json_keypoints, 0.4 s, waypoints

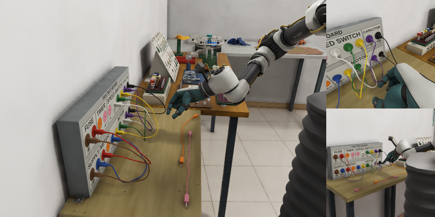R 373 -470 118, 68 10 -73, 11 -99 -4, 12, tips 15 28 124, 15 66 125, 6 43 74, -10 40 66, -22 39 60. Base. Camera 752 303 532, -37 -83 -42, -91 41 0
{"arm": {"points": [292.0, -482.3, 205.6, 371.3, -453.8, 118.7, 374.9, -485.7, 117.4], "thumb": [14.6, 27.8, 124.4], "index": [15.2, 66.4, 125.3], "middle": [6.4, 43.2, 73.9], "ring": [-9.7, 40.2, 65.9], "little": [-21.7, 39.3, 59.6]}, "base": [0.0, 0.0, 0.000]}

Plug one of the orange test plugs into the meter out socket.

{"arm": {"points": [296.6, -478.6, 156.6, 352.9, -418.9, 67.6, 370.3, -445.6, 66.4], "thumb": [14.2, 27.8, 124.3], "index": [15.2, 66.3, 125.2], "middle": [6.3, 43.5, 74.1], "ring": [-9.7, 40.2, 66.0], "little": [-20.8, 39.3, 59.2]}, "base": [-0.2, 0.1, 0.000]}
